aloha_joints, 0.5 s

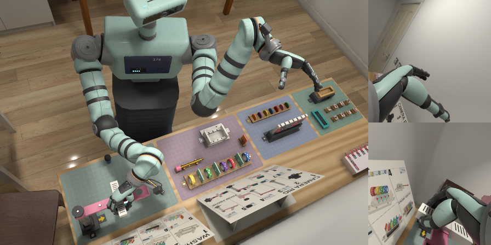R joints 73 3 -14 68 28 -144 151, 663 -124 226, 43 -4 -90, 23 -96 16, 21, tips 13 22 104, 17 56 105, 3 55 105. L joints 105 8 33 110 -6 -122 99, 492 349 659, 99 -6 -12, -7 -100 -3, 81, tips 13 10 103, 18 -89 104, 3 -89 105. Torso joints 225. Base. Camera 854 -74 1172, -46 19 -87, 13 98 14
[1.831, 0.136, 0.581, 1.917, -0.100, -2.130, 1.728, 1.00, 0.013, 0.010, 0.103, 0.018, -0.089, 0.104, 0.003, -0.089, 0.105, 1.273, 0.054, -0.252, 1.193, 0.487, -2.512, 2.637, 0.26, 0.013, 0.022, 0.104, 0.017, 0.056, 0.105, 0.003, 0.055, 0.105, 0.225, 0.000, 0.000, 0.000]

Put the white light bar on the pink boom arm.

[1.834, 0.137, 0.582, 1.915, -0.100, -2.131, 1.728, 1.00, 0.013, 0.010, 0.103, 0.018, -0.089, 0.104, 0.003, -0.089, 0.105, 1.276, 0.072, -0.281, 1.193, 0.531, -2.522, 2.672, 0.08, 0.014, 0.030, 0.102, 0.017, 0.050, 0.104, 0.003, 0.052, 0.104, 0.225, 0.000, 0.000, 0.000]
